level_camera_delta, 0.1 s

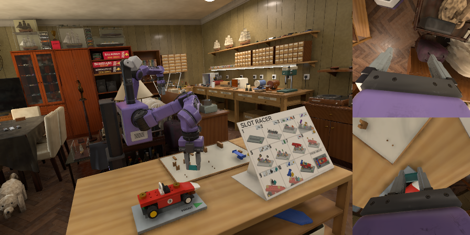R 35 388 713, 0 100 0, 97 0 -25, 33. L -156 205 1832, 0 100 0, -40 0 92, 94. Base. Camera 492, -2 24 97, 100 9 0

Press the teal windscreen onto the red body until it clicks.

R483494478500522500489 L500500500 B500500500
